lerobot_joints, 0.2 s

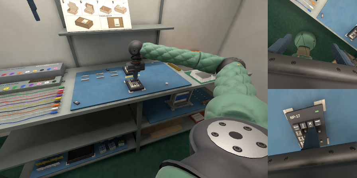R joints 70 78 -64 118 89 -97 60, 625 -483 56, 1 0 -100, -36 -93 -1, 0. L joints 125 25 -88 97 -57 101 -104, 640 -26 436, 0 0 -100, 0 -100 0, 110. Torso joints 489. Base. Camera 124 -57 463, 62 -51 -60, -64 -77 0
{"right_j1.pos": 70.1, "right_j2.pos": 78.3, "right_j3.pos": -64.4, "right_j4.pos": 118.2, "right_j5.pos": 89.0, "right_j6.pos": -96.6, "right_j7.pos": 60.0, "right_grip.pos": 0, "left_j1.pos": 124.5, "left_j2.pos": 25.2, "left_j3.pos": -88.1, "left_j4.pos": 97.2, "left_j5.pos": -56.8, "left_j6.pos": 101.4, "left_j7.pos": -103.9, "left_grip.pos": 100, "t1.pos": 489.2, "forward.pos": 0.0, "left.pos": 0.0, "turn_left.pos": 0.0}

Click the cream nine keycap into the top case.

{"right_j1.pos": 71.0, "right_j2.pos": 77.7, "right_j3.pos": -63.7, "right_j4.pos": 118.2, "right_j5.pos": 89.6, "right_j6.pos": -98.5, "right_j7.pos": 60.6, "right_grip.pos": 36, "left_j1.pos": 124.7, "left_j2.pos": 25.2, "left_j3.pos": -88.0, "left_j4.pos": 97.1, "left_j5.pos": -56.7, "left_j6.pos": 101.5, "left_j7.pos": -104.0, "left_grip.pos": 100, "t1.pos": 487.9, "forward.pos": 0.0, "left.pos": 0.0, "turn_left.pos": 0.0}
